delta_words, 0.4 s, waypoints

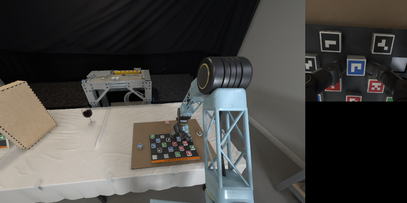R 223 794 584, 1 100 1, 100 -1 9, 32, tips 0 -29 175, 30 108 171, 0 26 178, -30 95 177. Base. Head 5 35. Camera 1584, 0 58 82, 100 0 0

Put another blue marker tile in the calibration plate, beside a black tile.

R up 8 tipaway 0 open 9t500494500i500502498m500504500r500506497
